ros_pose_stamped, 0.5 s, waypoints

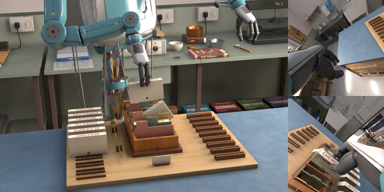R 404 -143 211, 1 6 -100, 86 -51 -2, 14, tips 16 32 124, 24 60 125, 5 62 125. L 423 401 281, 0 0 -100, -100 0 0, 29, tips 15 -25 124, 21 -69 125, 4 -69 125. Base. Camera 1504 -1012 690, -73 58 -36, 63 78 -3
right_pose: {position: {x: 0.4037, y: -0.1427, z: 0.2110}, orientation: {x: -0.868, y: -0.495, z: -0.021, w: 0.023}}
right_gripper: {position: 0.0136}
right_thumb: {thumb_x: 0.0161, thumb_y: 0.0325, thumb_z: 0.1236}
right_index: {index_x: 0.0242, index_y: 0.0605, index_z: 0.1246}
right_middle: {middle_x: 0.0048, middle_y: 0.0617, middle_z: 0.1250}
left_pose: {position: {x: 0.4232, y: 0.4011, z: 0.2810}, orientation: {x: -0.708, y: 0.706, z: -0.002, w: 0.002}}
left_gripper: {position: 0.0294}
left_thumb: {thumb_x: 0.0154, thumb_y: -0.0247, thumb_z: 0.1242}
left_index: {index_x: 0.0214, index_y: -0.0692, index_z: 0.1249}
left_middle: {middle_x: 0.0044, middle_y: -0.0690, middle_z: 0.1251}
base: {forward: 0.0000, left: 0.0000, turn_left: 0.000}

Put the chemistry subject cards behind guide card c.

right_pose: {position: {x: 0.4034, y: -0.1428, z: 0.1713}, orientation: {x: -0.874, y: -0.485, z: -0.019, w: 0.014}}
right_gripper: {position: 0.0005}
right_thumb: {thumb_x: 0.0198, thumb_y: 0.0662, thumb_z: 0.1068}
right_index: {index_x: 0.0200, index_y: 0.0386, index_z: 0.1147}
right_middle: {middle_x: 0.0044, middle_y: 0.0480, middle_z: 0.1190}
left_pose: {position: {x: 0.4231, y: 0.4013, z: 0.2809}, orientation: {x: -0.708, y: 0.706, z: -0.002, w: 0.002}}
left_thumb: {thumb_x: 0.0154, thumb_y: -0.0246, thumb_z: 0.1242}
left_middle: {middle_x: 0.0044, middle_y: -0.0685, middle_z: 0.1251}
base: {forward: 0.0000, left: 0.0001, turn_left: 0.000}
